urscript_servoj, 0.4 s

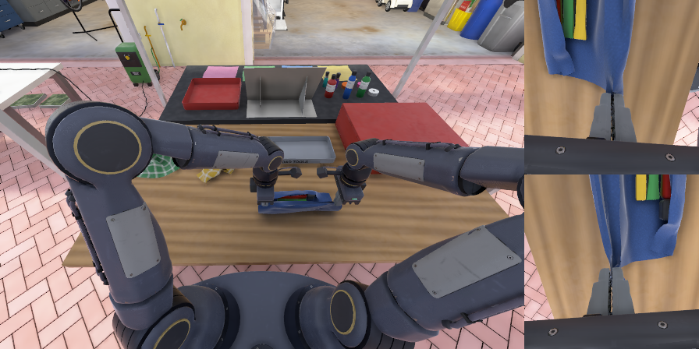R joints 10 14 10 116 -29 54 -72, 378 -255 130, -1 -1 -100, 100 -1 -1, 2. L joints -32 36 6 104 -24 56 -36, 379 -11 129, -1 0 -100, -100 0 1, 2. Torso joints 466. Base. Head 0 52. Camera 48 -1 693, 62 0 -78, 0 -100 0
servoj([0.1709, 0.2402, 0.1670, 2.0318, -0.4985, 0.9393, -1.2592]) # right
rq_move(251) # right
servoj([-0.5581, 0.6218, 0.1114, 1.8198, -0.4112, 0.9698, -0.6332]) # left
rq_move(251) # left
set_torso([0.466])
set_base([0.000, 0.000, 0.0000])
set_head([-0.0013, 0.8998])

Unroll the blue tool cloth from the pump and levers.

servoj([0.1850, 0.1870, 0.1541, 2.1604, -0.5171, 0.8629, -1.2416]) # right
rq_move(255) # right
servoj([-0.5992, 0.5999, 0.1133, 1.9382, -0.4212, 0.8908, -0.5546]) # left
rq_move(255) # left
set_base([0.000, 0.000, -0.0001])
